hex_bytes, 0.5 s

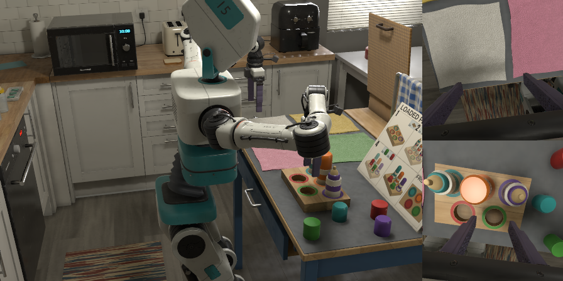R 315 795 1480, 0 100 1, 18 1 -98, 68. L 166 757 2005, 0 100 0, 17 0 -98, 128. Base. Camera 1776, -1 42 91, 100 3 0

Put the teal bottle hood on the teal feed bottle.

83ACCE9007F680A800788800800800800800800000800800800
